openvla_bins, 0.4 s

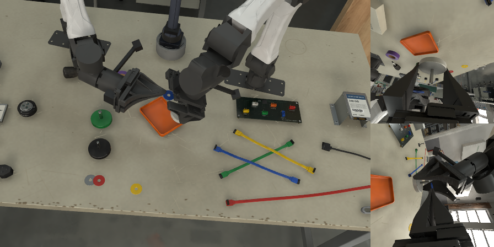R -60 -83 841, 90 44 -1, 22 -48 -85, 1. L -6 -32 871, -61 42 67, 8 87 -48, 59. Camera 819, 9 -54 -84

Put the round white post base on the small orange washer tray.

128 128 128 128 128 128 0 108 112 133 127 133 145 166
